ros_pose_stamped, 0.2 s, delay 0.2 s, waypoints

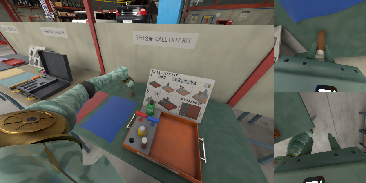R 418 -436 229, 0 -1 -100, 13 -99 1, 50. L 612 509 73, 37 -9 -92, 24 97 0, 25. Base. Head 40 38. Camera 142 56 561, 60 51 -62, 64 -77 0
right_pose: {position: {x: 0.4178, y: -0.4356, z: 0.2287}, orientation: {x: 0.998, y: 0.065, z: -0.002, w: 0.005}}
right_gripper: {position: 0.0498}
left_pose: {position: {x: 0.6123, y: 0.5088, z: 0.0732}, orientation: {x: 0.118, y: 0.974, z: -0.022, w: 0.193}}
left_gripper: {position: 0.0248}
base: {forward: 0.0000, left: 0.0000, turn_left: 0.000}
head: {pan: 0.698, tilt: 0.663}

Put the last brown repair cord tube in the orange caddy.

right_pose: {position: {x: 0.4177, y: -0.4347, z: 0.2284}, orientation: {x: 0.998, y: 0.065, z: -0.002, w: 0.005}}
left_pose: {position: {x: 0.6031, y: 0.5002, z: 0.0949}, orientation: {x: 0.121, y: 0.973, z: -0.024, w: 0.193}}
left_gripper: {position: 0.0006}
